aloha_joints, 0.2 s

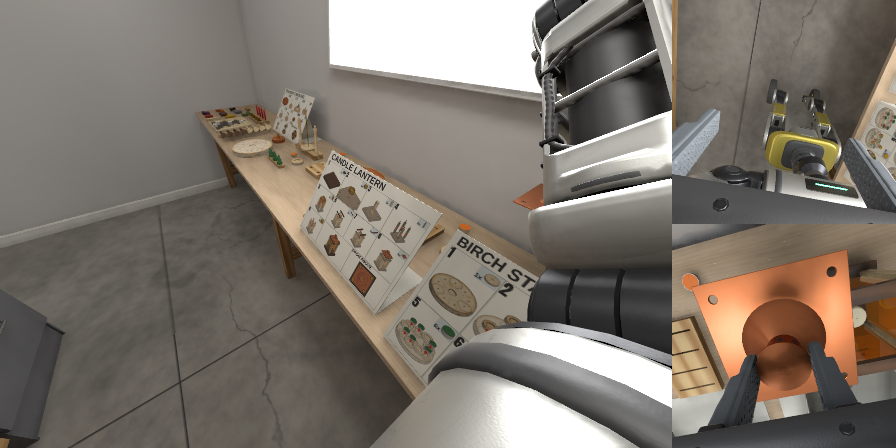R joints 133 39 91 69 47 77 -13, 154 -706 1129, -1 0 -100, -100 1 1, 43. L joints 157 31 -107 83 146 -115 57, 304 152 1414, 0 0 -100, 0 -100 0, 110. Torso joints 488. Base. Head -35 40. Camera 109 -49 1372, 63 -44 -64, -57 -82 0
[2.748, 0.537, -1.871, 1.457, 2.548, -2.012, 0.992, 1.00, 2.329, 0.689, 1.584, 1.210, 0.827, 1.335, -0.219, 0.39, 0.488, 0.000, 0.000, 0.000, -0.609, 0.696]

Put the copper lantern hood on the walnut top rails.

[2.745, 0.537, -1.872, 1.454, 2.546, -2.012, 0.989, 1.00, 2.327, 0.687, 1.585, 1.209, 0.827, 1.336, -0.216, 0.30, 0.489, -0.039, 0.000, 0.000, -0.608, 0.696]
